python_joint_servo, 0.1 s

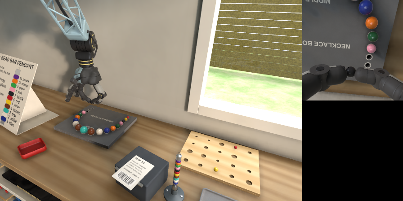R joints -17 60 9 73 -10 48 -68, 824 318 78, 1 1 -100, -13 99 1, 10, tips 0 -20 158, 30 112 167, 0 13 160, -30 110 168. Torso joints 634. Camera 277 -290 480, 79 42 -44, 48 -87 3
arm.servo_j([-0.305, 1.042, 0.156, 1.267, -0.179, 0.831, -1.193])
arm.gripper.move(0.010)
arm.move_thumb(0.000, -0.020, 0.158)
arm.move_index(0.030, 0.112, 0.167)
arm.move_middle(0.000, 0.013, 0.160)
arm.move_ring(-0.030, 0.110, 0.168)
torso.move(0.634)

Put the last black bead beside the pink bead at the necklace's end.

arm.servo_j([-0.341, 1.069, 0.154, 1.220, -0.173, 0.857, -1.176])
arm.gripper.move(0.000)
arm.move_thumb(0.000, -0.019, 0.157)
arm.move_index(0.030, 0.111, 0.167)
arm.move_middle(0.000, 0.010, 0.159)
